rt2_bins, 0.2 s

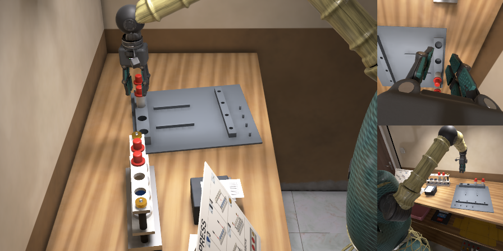R 883 -124 217, -1 1 -100, 97 24 -1, 40. Base. Camera 200 1129 1088, 30 -75 -59, -93 -37 -2

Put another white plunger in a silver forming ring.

0 144 94 122 128 127 128 164 128 128 128
